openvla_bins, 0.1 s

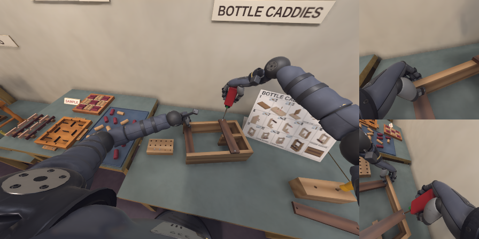R 252 -103 610, -7 69 72, -66 -58 49, 34, tips -1 21 122, 22 67 125, 5 73 125, -12 77 122, -27 68 109. L 63 30 749, 43 59 68, 6 73 -68, 13, tips 15 -31 124, 21 -59 125, 4 -59 124, -13 -60 121, -28 -60 109. Base. Head 20 47. Camera 652, 0 -68 -73

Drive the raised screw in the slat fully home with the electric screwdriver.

128 129 128 128 128 128 49 128 128 128 128 128 128 128 128 128 128 128 128 128 128 128 128 128 128 128 128 128 0 128 128 128 128 128 128 128 128 128 128 128 128 128 128 128 128 128 128 128 128
